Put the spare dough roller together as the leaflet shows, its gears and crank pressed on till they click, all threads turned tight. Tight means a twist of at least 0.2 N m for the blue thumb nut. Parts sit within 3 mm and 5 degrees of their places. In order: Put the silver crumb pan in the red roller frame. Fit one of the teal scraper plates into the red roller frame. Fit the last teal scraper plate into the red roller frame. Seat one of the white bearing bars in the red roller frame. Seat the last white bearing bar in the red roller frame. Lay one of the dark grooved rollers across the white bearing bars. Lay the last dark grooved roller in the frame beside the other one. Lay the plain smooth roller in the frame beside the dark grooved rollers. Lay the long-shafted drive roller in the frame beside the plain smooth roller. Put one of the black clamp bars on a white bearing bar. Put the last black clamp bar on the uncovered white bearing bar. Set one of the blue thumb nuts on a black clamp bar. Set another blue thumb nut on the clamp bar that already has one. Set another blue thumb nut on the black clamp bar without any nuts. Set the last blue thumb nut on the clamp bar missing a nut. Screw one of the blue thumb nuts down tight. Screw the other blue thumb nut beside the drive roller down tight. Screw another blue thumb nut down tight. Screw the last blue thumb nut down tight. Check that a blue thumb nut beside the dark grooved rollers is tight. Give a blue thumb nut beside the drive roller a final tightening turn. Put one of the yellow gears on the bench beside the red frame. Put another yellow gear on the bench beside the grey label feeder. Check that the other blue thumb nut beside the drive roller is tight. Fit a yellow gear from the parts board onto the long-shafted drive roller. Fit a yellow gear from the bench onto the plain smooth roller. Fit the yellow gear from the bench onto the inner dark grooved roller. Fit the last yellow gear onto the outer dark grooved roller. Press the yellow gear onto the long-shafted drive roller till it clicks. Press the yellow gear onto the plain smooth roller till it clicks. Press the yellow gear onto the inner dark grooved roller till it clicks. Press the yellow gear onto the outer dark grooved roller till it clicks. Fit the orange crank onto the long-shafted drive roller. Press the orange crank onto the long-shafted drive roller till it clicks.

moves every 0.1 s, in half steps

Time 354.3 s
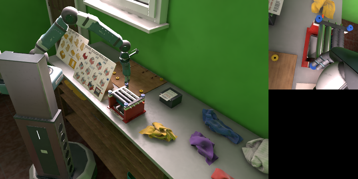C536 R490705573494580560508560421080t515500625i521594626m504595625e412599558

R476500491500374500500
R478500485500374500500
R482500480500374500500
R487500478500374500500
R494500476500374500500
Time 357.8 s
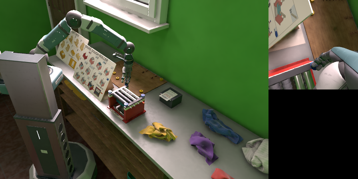C536 R486708558474580446534560572078t515500625i521592625m504594625e417604558

R482504519500628500500i500508499
R487506523500626500500i500509499m500502501
R494506526500626500500
R498504527500628500500i500510499
R505506526499628502500m500503500
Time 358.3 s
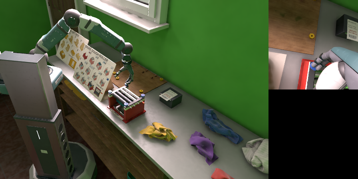C536 R482708566440580500580560500079t515500625i520592626m504594626e415602557

R510506525499628502500i501511498
R515506521500628500500
R519506518500628500500
R523506513499628502500i502511498
R525506508501628503500i502511498
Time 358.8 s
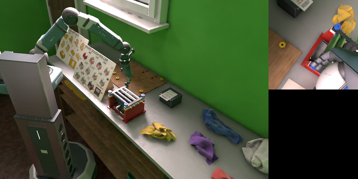C536 R487708573474580554535560428080t515500625i521593626m504595625e413600558

R527506502501626503500i502511497
R527506498499626502500
R525508490500628500500
R523508485500628500500
R518508481500628500500m500500499
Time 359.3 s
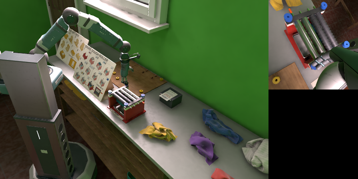C536 R496708572538580547451560437081t515500625i521595625m504595625e414600559

R512506479500618500500
R508494486500578500500
R502484494500524500500m500499501
R495486507500458500500m500499501
R490490515500406500500i499495502
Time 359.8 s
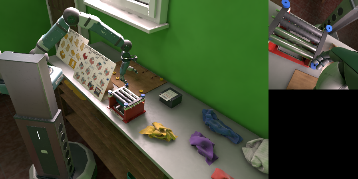C536 R498706568554580527429560464085t515500625i522604623m504595625e413600560

R486496520500380500500i499492502
R483500517500374500500i499492502
R478500513500374500500
R476500508500374500500i500498500
R474500501500374500500
